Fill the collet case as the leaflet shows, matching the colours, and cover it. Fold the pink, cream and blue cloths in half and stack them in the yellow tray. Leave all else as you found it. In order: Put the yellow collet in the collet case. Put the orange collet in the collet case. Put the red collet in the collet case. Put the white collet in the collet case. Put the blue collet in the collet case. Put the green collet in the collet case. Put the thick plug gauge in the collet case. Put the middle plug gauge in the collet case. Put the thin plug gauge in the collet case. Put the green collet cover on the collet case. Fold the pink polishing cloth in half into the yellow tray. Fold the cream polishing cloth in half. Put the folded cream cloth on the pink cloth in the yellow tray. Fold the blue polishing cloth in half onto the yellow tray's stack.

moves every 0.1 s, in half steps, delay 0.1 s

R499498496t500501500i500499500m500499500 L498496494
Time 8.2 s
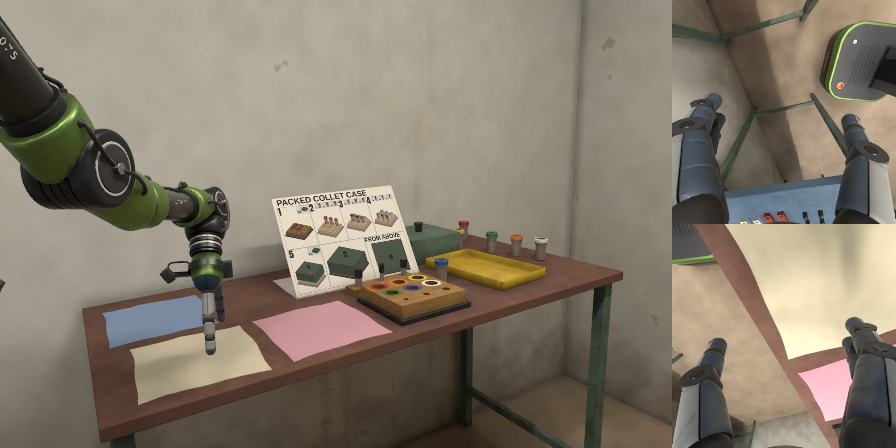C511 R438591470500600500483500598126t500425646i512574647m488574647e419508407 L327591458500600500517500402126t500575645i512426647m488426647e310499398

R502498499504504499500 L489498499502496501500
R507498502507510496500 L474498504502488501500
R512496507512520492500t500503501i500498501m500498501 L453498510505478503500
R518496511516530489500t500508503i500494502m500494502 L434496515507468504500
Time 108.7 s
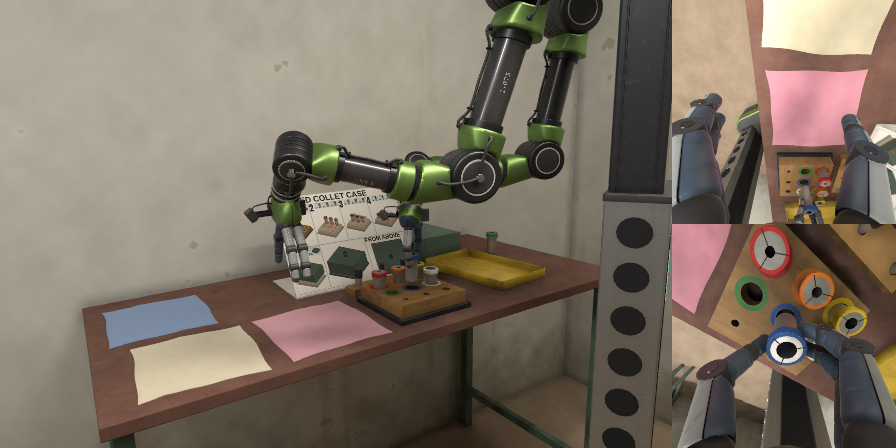C511 R546585556500600499532500595027t500478645i512522646m488522646e637527585 L474568495500600500460500592126t500575645i512426647m488426647e565525492

R504508501
R504510501
R502512501
R502512501
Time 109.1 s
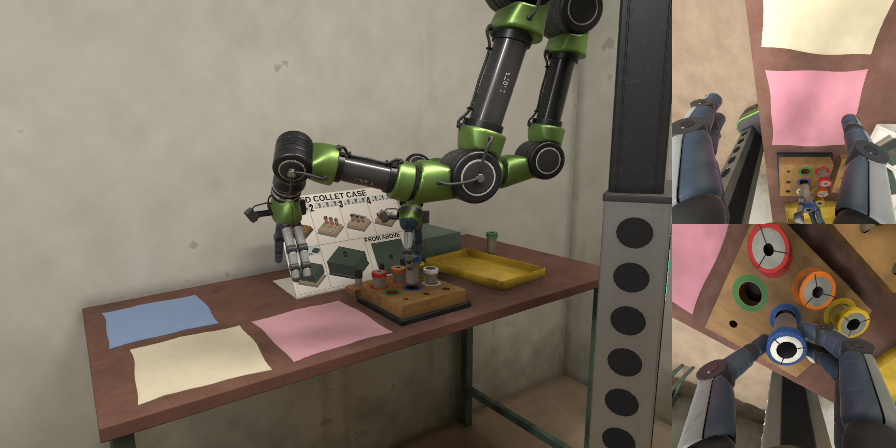C511 R546587556500600499533501595027t500478645i512522646m488522646e637527585 L474568495500600500460500592126t500575645i512426647m488426647e565525492

R502512501
R502512501
R504512501
R504512501
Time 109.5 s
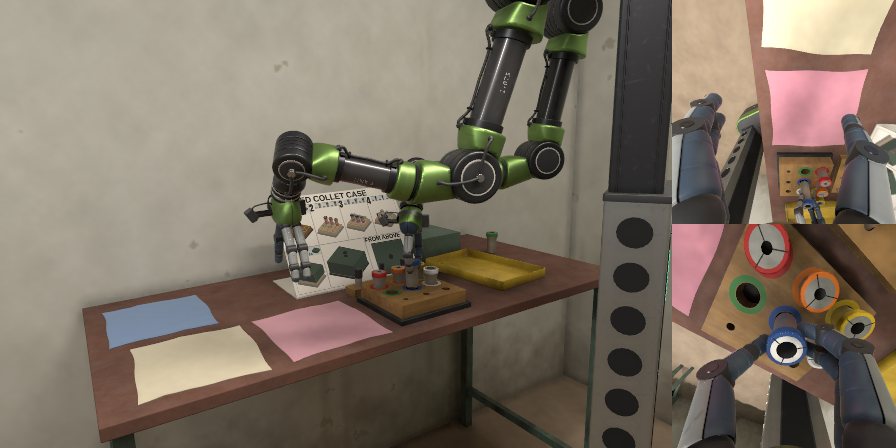C511 R546589556500600499533501595027t500478645i512522646m488522646e637527585 L474568495500600500460500592126t500575645i512426647m488426647e565525492

R504512499
R502512499
R502512499
R502512501
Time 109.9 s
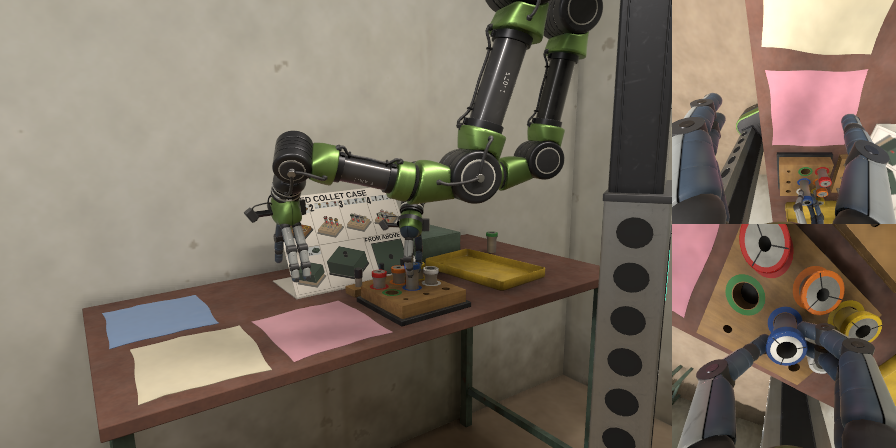C511 R546592556500600499532500595027t500478645i512522646m488522646e637527585 L474568495500600500460500592126t500575645i512426647m488426647e565525492

R502512501
R502512501
R502512501
R504512501
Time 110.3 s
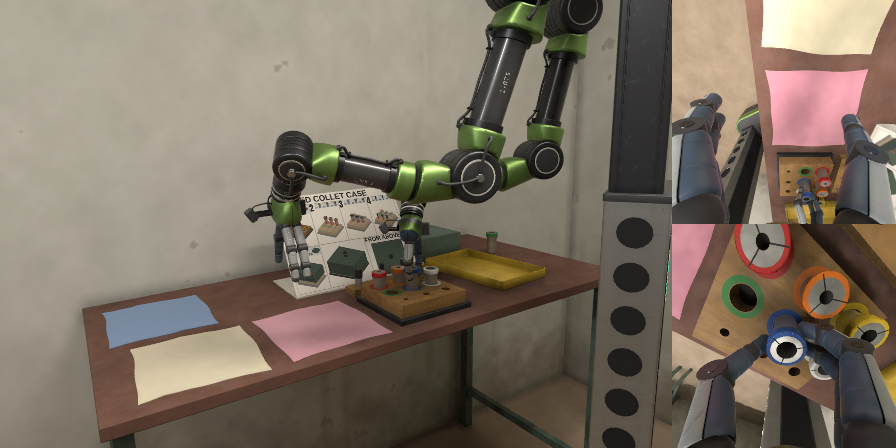C511 R546594556500600499532500595027t500478645i512522646m488522646e637527585 L474568495500600500460500592126t500575645i512426647m488426647e565525492

R502512499
R502510499
R502508499
R504506501
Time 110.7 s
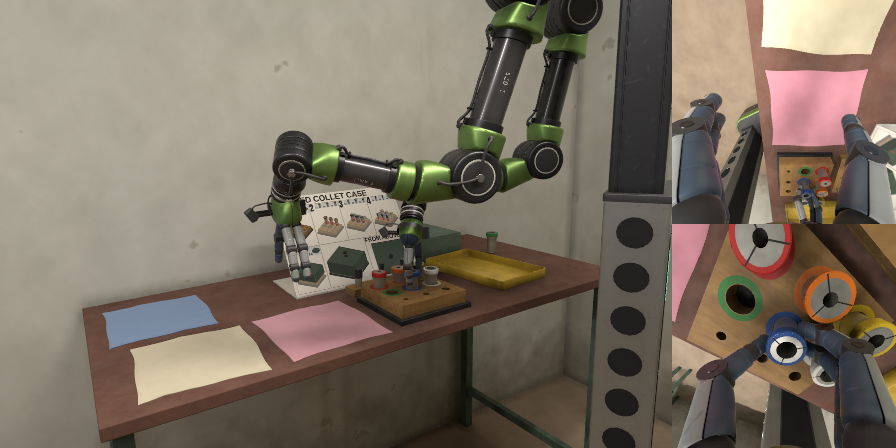C511 R546597556500600499532500595027t500478645i512522646m488522646e636527585 L474568495500600500460500592126t500575645i512426647m488426647e565525492

R504504501
Ri500495499m500494498
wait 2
R502502501t500504499i500497499m500496499
Rt500501500i500499500m500499500
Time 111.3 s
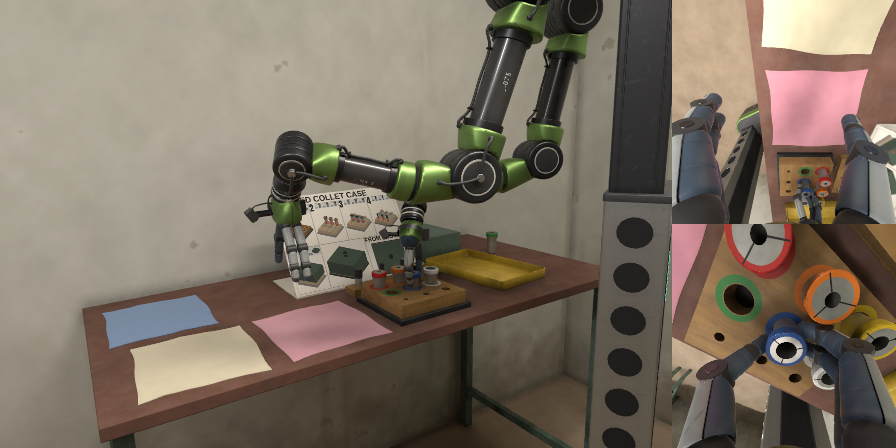C511 R546598556500600499532501595027t500478645i512522646m488522646e636527585 L474568495500600500460500592126t500575645i512426647m488426647e565525492

Rt500499500i500501500m500501500
Rt500497500i500503500m500503500
Rt500496500i500504500m500504500
Rt500494500i500506500m500506500
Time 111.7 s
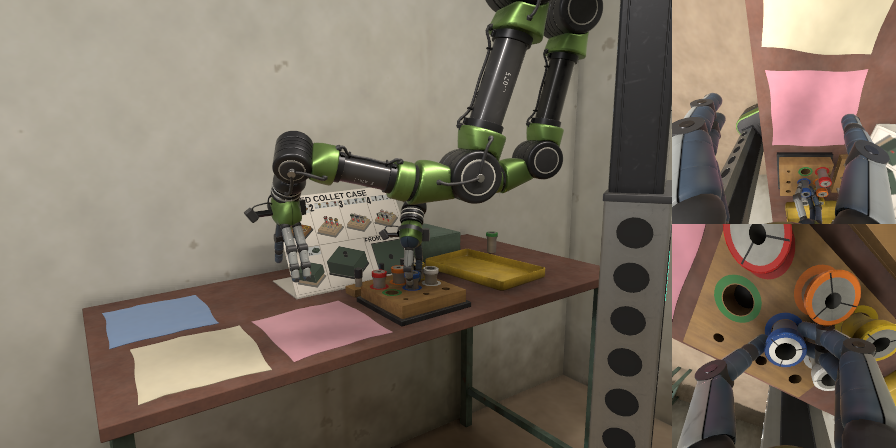C511 R546598556500600499533500595031t500476645i512524646m488523646e636527584 L474568495500600500460500592126t500575645i512426647m488426647e565525492

Rt500494500m500505500
Ri500504500m500504500
hold
hold
hold
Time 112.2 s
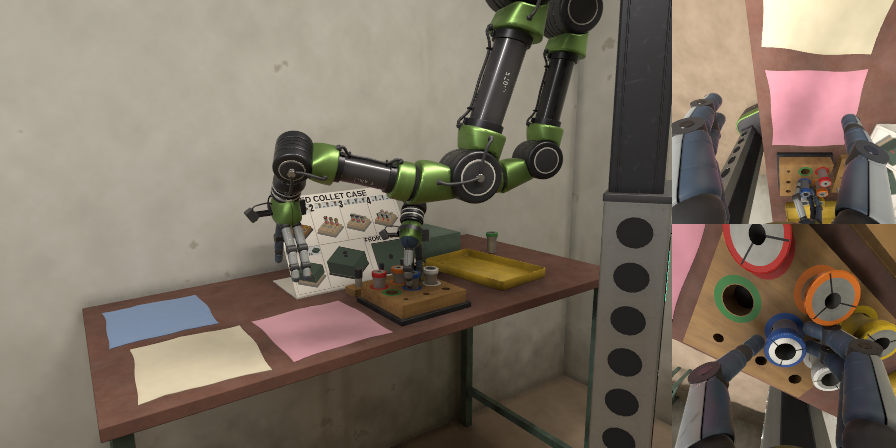C511 R546598556500600499533500595043t500469645i512530646m488529646e636527584 L474568495500600500460500592126t500575645i512426647m488426647e565525492

hold
R502474499
R505450503t500499500m500501500
R515428523502506501500
R529426550502512501500i500501500
R545444583502522499500
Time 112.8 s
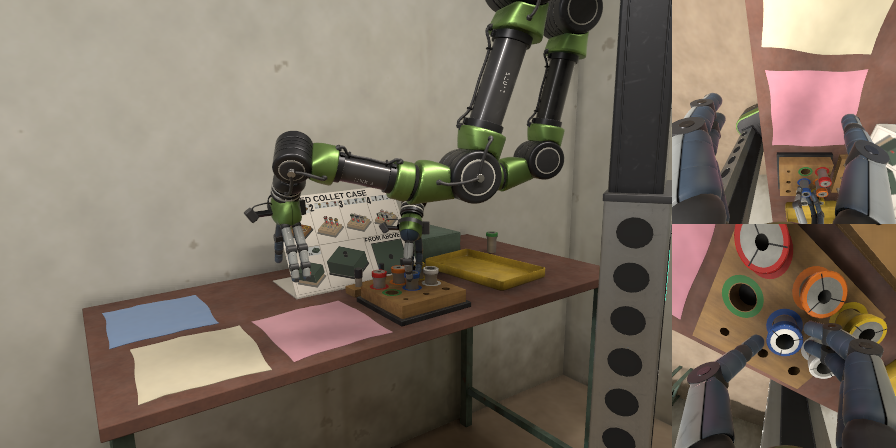C511 R546592557500600500533500594044t500469645i512530646m488530646e638527585 L473568495500600500460500592126t500575645i512426647m488426647e565525492

R558466604500528500500t500499500i500502500m500501500
R566484618500530500500
R568492624500532500500t500498500m500502500
R568496624502532499500
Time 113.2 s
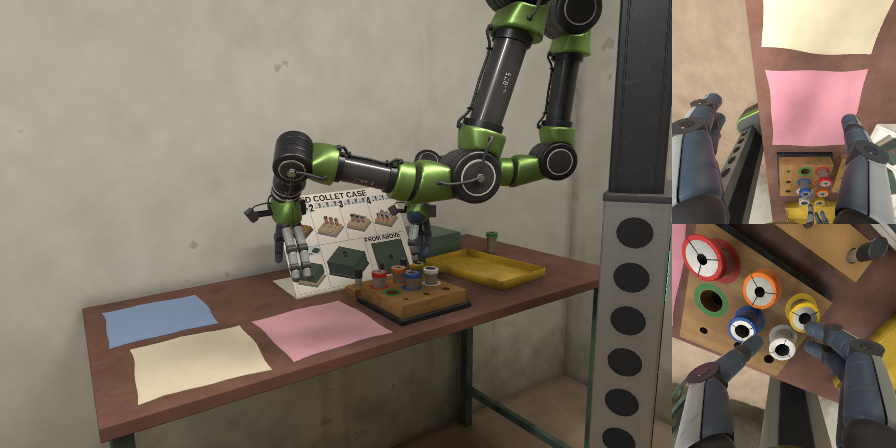C511 R554585572499600500545500589046t500468645i512531646m488531646e649529587 L474568495500600500460500592126t500575645i512426647m488426647e565525492

R568496624502534499500i500501500
R568496624502534499500
R568496626502534499500t500499500i500501500m500501500
R568496626502532499500
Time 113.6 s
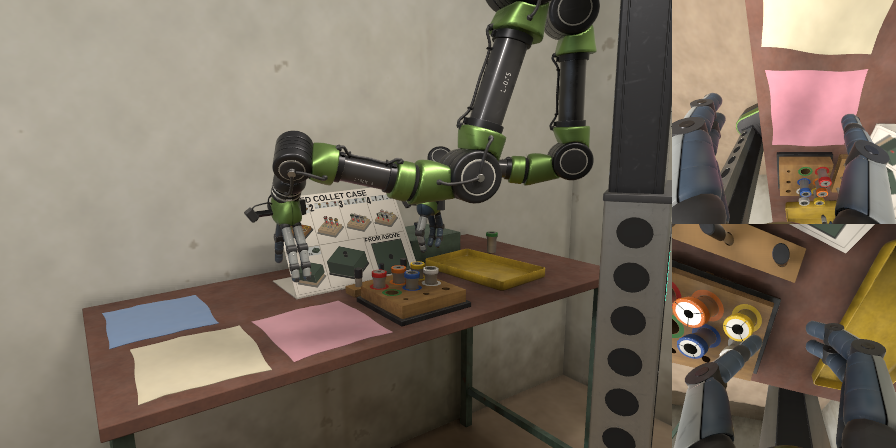C511 R564584592499600500561501579048t500467645i512532646m488532646e660529586 L474568495500600500460500592126t500575645i512426647m488426647e565525492

R570498625502532499500i500501500m500502500
R572498623502534499500
R574498622502536499500
R577498619501536498500
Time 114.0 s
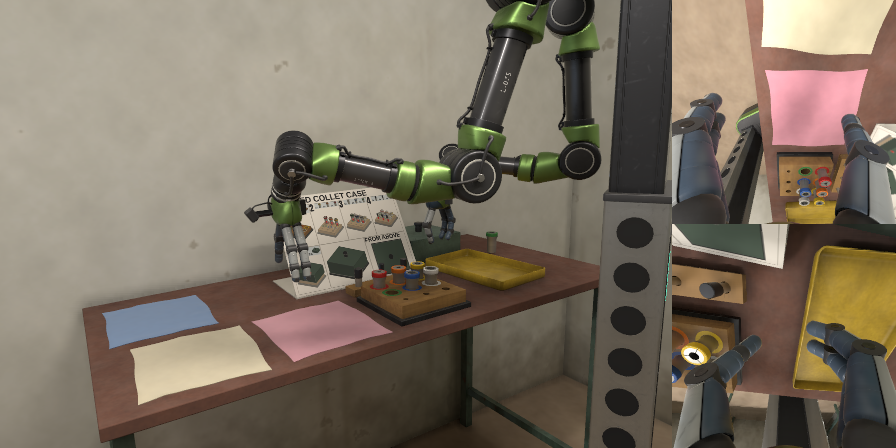C511 R575584612499600499574501567050t500466645i512533646m488533646e664528581 L474568495500600500460500592126t500575645i512426647m488426647e565525492

R581500618501538498500t500499500i500501500
R584500615501538498500
R588500614502540499500
R591502611502540499500
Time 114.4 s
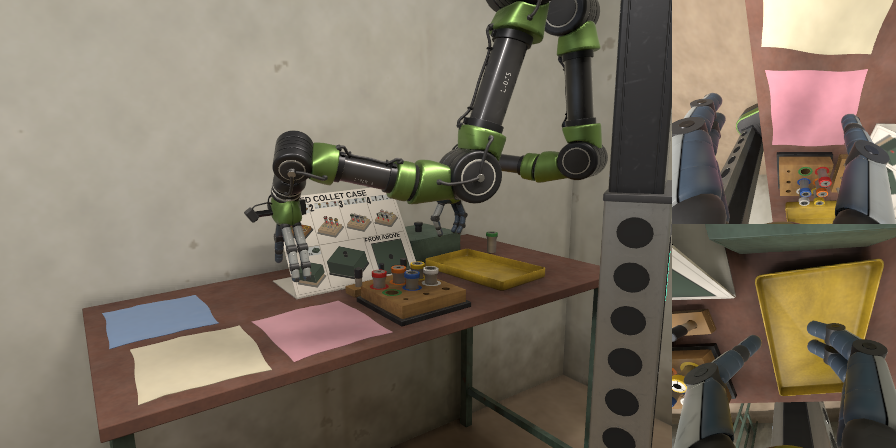C511 R588583631500600499587501550051t500466645i512533646m488534646e663528578 L474568495500600500460500592126t500575645i512426647m488426647e565525492

R595502610502542499500
R598502607501542498500
R601502604501542498500
R604504599501540498500
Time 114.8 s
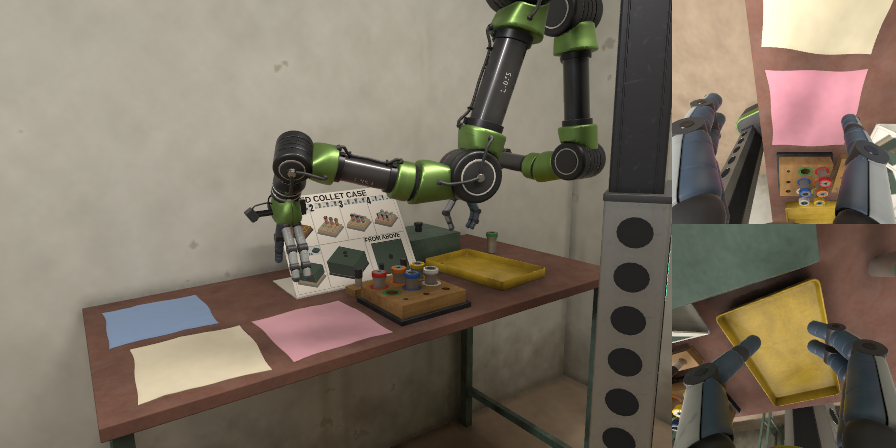C511 R602584648499600499596501529051t500465645i512534646m488534646e660528577 L474568495500600500460500592126t500575645i512426647m488426647e565525492

R607504596501540498500
R612506590501540498500
R614510581501538498500
R601526568502532499500
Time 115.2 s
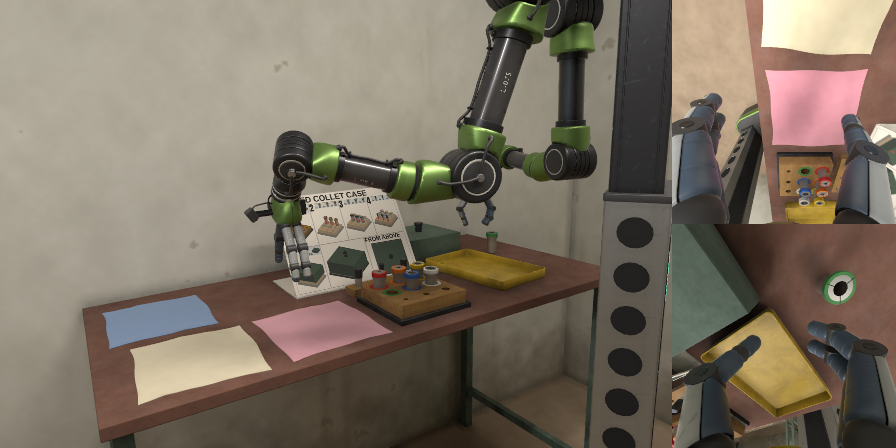C511 R619584663499600499600501506051t500465645i512534646m488534646e656529581 L474568495500600500460500592126t500575645i512426647m488426647e565525492

R582544553502526499500
R553554532
R528556517501508498500
R512550505
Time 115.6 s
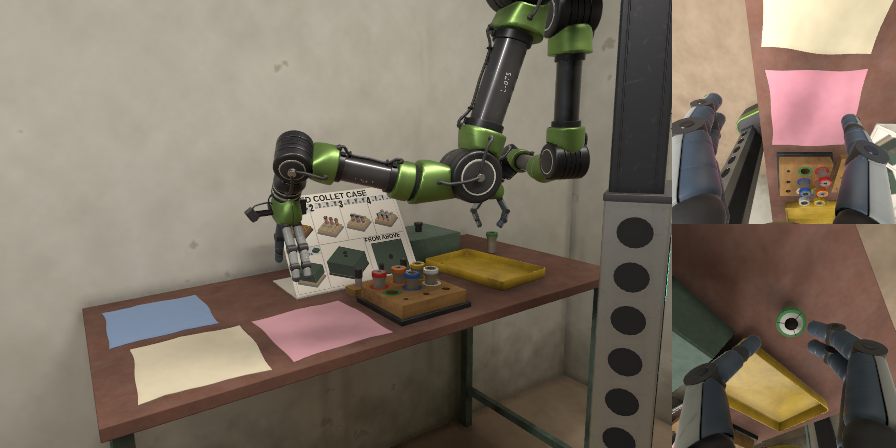C511 R633590673499600500600501491051t500465645i512534646m488534646e655529585 L474568495500600500460500592126t500575645i512426647m488426647e565525492

R505542503
R502532499
R502526499
R502520499
